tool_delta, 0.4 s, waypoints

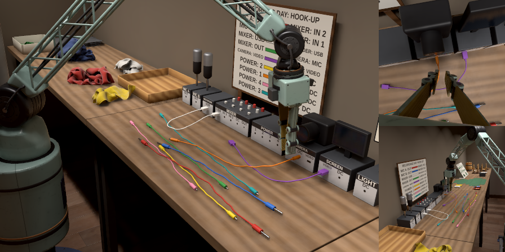R 325 586 1205, 11 99 3, 25 0 -97, 23. Base. Camera 686, 0 40 92, 100 -1 0

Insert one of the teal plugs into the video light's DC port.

R449531498494500553500 B500500500
